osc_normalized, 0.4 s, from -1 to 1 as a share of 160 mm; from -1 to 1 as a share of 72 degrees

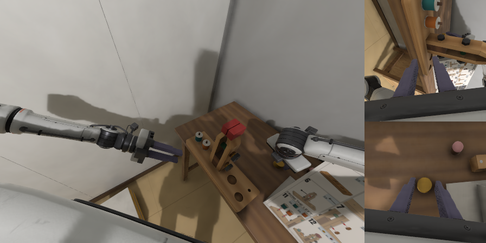R 496 -338 41, 28 -42 -86, -84 -55 0, 44. L 371 103 102, 19 -88 -44, 35 -36 86, 33. Base. Head 15 47. Camera 147 21 561, 66 18 -73, 26 -97 0

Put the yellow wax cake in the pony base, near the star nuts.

[0.002, 0.000, -0.083, 0.000, -0.001, 0.006, 0.23, 0.000, 0.000, 0.000, 0.000, 0.000, 0.000, 0.48, 0.000, 0.000, 0.000, 0.000, 0.000]
